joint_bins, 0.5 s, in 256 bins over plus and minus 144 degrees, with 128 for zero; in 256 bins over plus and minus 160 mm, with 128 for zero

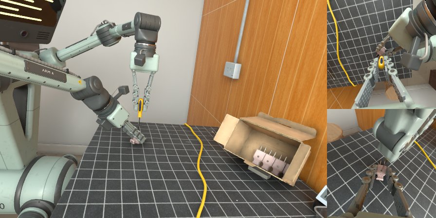R joints -41 120 38 131 77 -29 36, 527 -135 25, 54 46 -71, 65 -76 0, 28. L joints 119 -4 -98 64 -59 94 -21, 533 -132 132, -1 -1 -100, -100 -5 1, 14. Torso joints 158. Camera 524 -764 314, 13 95 -29, 99 -10 10

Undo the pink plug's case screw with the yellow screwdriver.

128 128 128 128 128 128 128 0 133 127 121 128 135 124 182 0 128
